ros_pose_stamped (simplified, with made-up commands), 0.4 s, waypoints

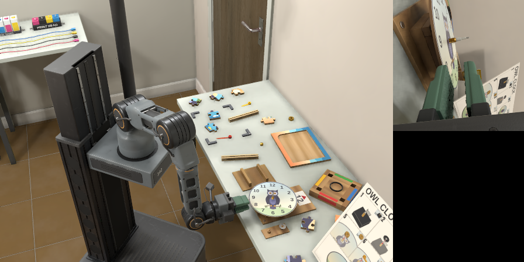R 518 -51 65, 73 68 0, 0 0 100, 16. Base. Camera 884 -1129 1265, -35 71 -61, 90 43 -3
pose: {position: {x: 0.5184, y: -0.0510, z: 0.0645}, orientation: {x: 0.281, y: 0.650, z: 0.648, w: 0.280}}
gripper: {position: 0.0164}
base: {forward: 0.0000, left: 0.0000, turn_left: 0.000}

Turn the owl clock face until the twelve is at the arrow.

pose: {position: {x: 0.5295, y: -0.0427, z: 0.1214}, orientation: {x: 0.261, y: 0.736, z: 0.517, w: 0.350}}
gripper: {position: 0.0404}
